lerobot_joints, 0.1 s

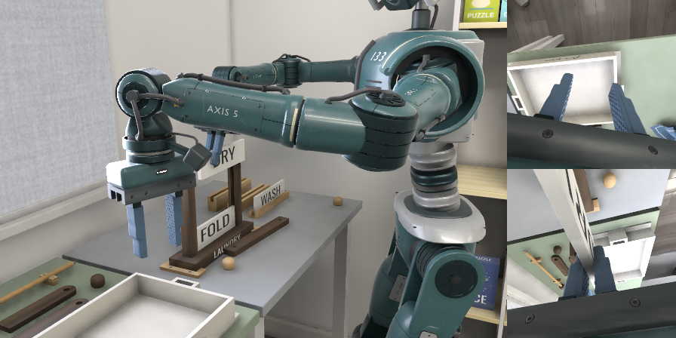R joints 86 30 -87 96 -92 67 -4, 501 -21 260, 15 39 -91, -93 36 0, 8. L joints 76 69 -65 75 82 -101 143, 470 514 279, -1 1 -100, 65 76 0, 45. Torso joints 484. Base. Camera 257 1141 560, 12 -96 -26, -99 -12 -2
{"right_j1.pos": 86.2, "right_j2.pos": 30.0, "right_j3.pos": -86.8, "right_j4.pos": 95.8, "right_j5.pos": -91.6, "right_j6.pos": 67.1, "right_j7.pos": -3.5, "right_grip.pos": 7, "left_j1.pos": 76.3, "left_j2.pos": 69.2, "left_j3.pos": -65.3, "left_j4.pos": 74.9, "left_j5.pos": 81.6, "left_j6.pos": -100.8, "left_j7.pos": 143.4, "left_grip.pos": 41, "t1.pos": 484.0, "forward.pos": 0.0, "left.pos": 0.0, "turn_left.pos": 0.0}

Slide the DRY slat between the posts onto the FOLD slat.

{"right_j1.pos": 86.0, "right_j2.pos": 29.2, "right_j3.pos": -87.1, "right_j4.pos": 95.2, "right_j5.pos": -92.1, "right_j6.pos": 66.5, "right_j7.pos": -3.3, "right_grip.pos": 0, "left_j1.pos": 76.3, "left_j2.pos": 69.2, "left_j3.pos": -65.3, "left_j4.pos": 74.8, "left_j5.pos": 81.7, "left_j6.pos": -100.8, "left_j7.pos": 143.4, "left_grip.pos": 41, "t1.pos": 483.7, "forward.pos": 0.0, "left.pos": 0.1, "turn_left.pos": 0.0}
